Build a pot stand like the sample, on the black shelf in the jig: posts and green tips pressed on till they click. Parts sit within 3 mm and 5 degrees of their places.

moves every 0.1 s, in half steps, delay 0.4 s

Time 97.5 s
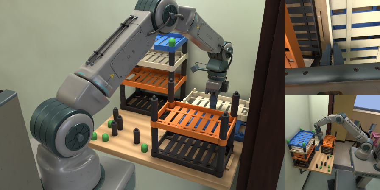C528 R565649500494599487543514589004e514552463

R471406455506502499500
R461420441507502497500
R454434430507502497500
R448452421505502497500
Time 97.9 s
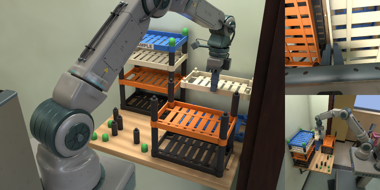C528 R564626497495600491544510589004e509539457

R445466414505502497500
R443480412505500497500
R441490412505500497500
R444502418
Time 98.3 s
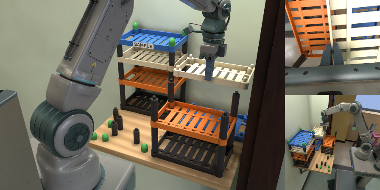C528 R553609481497600497545504589004e494518439

R451510427500502498500
R464516448
R477516466500500500500
R492510487
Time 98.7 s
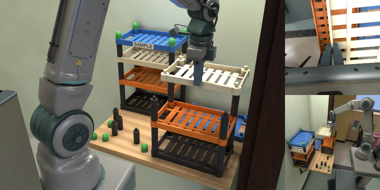C528 R542606464500600500546500589004e483510427

R500504498
hold
hold
R504506503500500498500
